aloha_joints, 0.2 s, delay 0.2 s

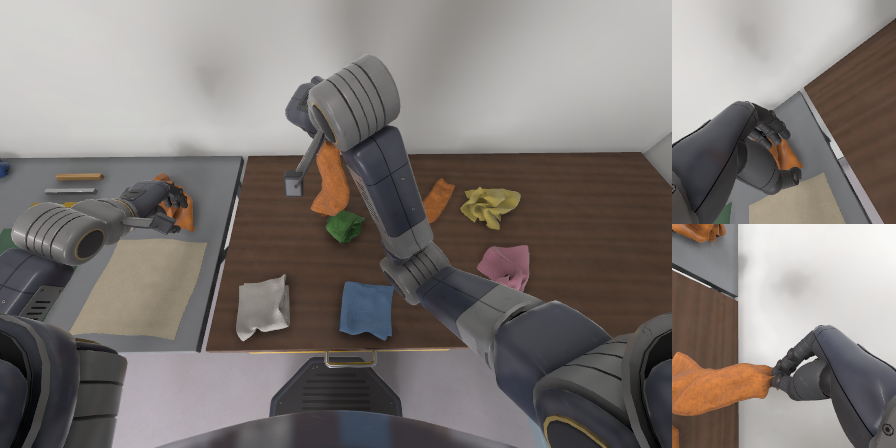R joints -22 51 -18 106 -4 -104 -25, 504 21 1142, 49 -29 -82, 62 78 10, 0, tips 16 41 125, 22 52 126, 8 51 126, -12 47 122, -28 49 109. L joints 101 62 -96 121 45 -54 25, 435 341 982, 20 0 -98, -98 -2 -20, 40, tips 15 -19 125, 21 -74 125, 4 -74 125, -12 -75 122, -27 -77 109. Torso joints 623. Base. Head 0 57. Camera 102 2 1471, 54 0 -84, 0 -100 0
[1.765, 1.084, -1.672, 2.117, 0.779, -0.948, 0.435, 0.42, 0.015, -0.019, 0.125, 0.021, -0.074, 0.125, 0.004, -0.074, 0.125, -0.012, -0.075, 0.122, -0.027, -0.077, 0.109, -0.381, 0.882, -0.319, 1.851, -0.078, -1.823, -0.431, 0.00, 0.016, 0.041, 0.125, 0.022, 0.052, 0.126, 0.008, 0.051, 0.126, -0.012, 0.047, 0.122, -0.028, 0.049, 0.109, 0.623, 0.000, 0.000, 0.000, -0.001, 1.001]

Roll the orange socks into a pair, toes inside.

[1.765, 1.084, -1.672, 2.117, 0.779, -0.949, 0.435, 0.42, 0.015, -0.019, 0.124, 0.021, -0.075, 0.125, 0.004, -0.075, 0.125, -0.012, -0.075, 0.122, -0.028, -0.077, 0.109, -0.329, 0.872, -0.293, 1.884, -0.046, -1.846, -0.482, 0.00, 0.021, 0.082, 0.101, 0.018, 0.027, 0.114, 0.005, 0.039, 0.119, -0.012, 0.046, 0.122, -0.028, 0.049, 0.109, 0.623, 0.000, 0.000, 0.000, -0.001, 1.001]
